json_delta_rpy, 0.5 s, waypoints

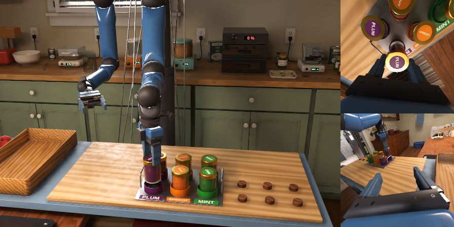R 391 157 185, 31 93 -17, 95 -32 0, 86. L 449 649 148, 0 0 -100, 19 98 0, 59. Base. Camera 1114 1539 731, -60 -71 -36, -76 65 -2

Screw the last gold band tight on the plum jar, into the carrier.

{"right": {"position": {"x": 1.0, "y": 0.5, "z": -0.1}, "rotation": {"roll": 0.3, "pitch": -0.4, "yaw": -0.3}}, "left": {"position": {"x": -2.8, "y": -0.2, "z": -28.0}, "grip": 0.52}, "base": {"forward": 0.0, "left": -0.2, "turn_left": 0.0}}
